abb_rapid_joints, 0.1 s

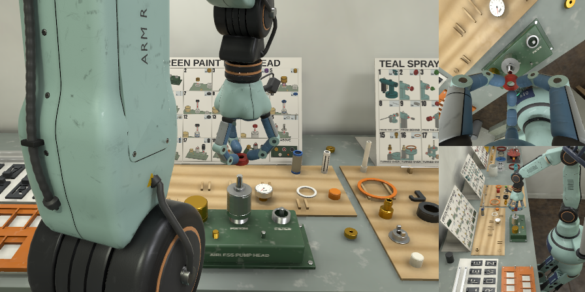R joints 22 -3 127 4 49 137, 306 -121 183, 1 -1 -100, -94 -33 -1, 23, tips 0 -21 133, 15 8 133, -17 10 133. Torso joints 280. Base. Camera -276 -92 501, 89 2 -45, 2 -100 0
MoveAbsJ [21.6,-3.3,127.0,3.6,48.7,137.0], vmax, fine, tool0;
g_MoveTo 22.9;
Set_thumb [0.0,-21.3,132.6];
Set_index [15.3,8.4,132.8];
Set_middle [-17.1,9.8,133.1];
Set_torso [279.9];
Set_base [0.0,0.0,0.0];

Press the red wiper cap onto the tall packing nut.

MoveAbsJ [21.2,-1.3,127.9,3.6,45.7,137.2], vmax, fine, tool0;
g_MoveTo 8.0;
Set_thumb [0.0,-14.3,128.6];
Set_index [7.0,4.4,127.5];
Set_middle [-6.3,3.6,125.2];
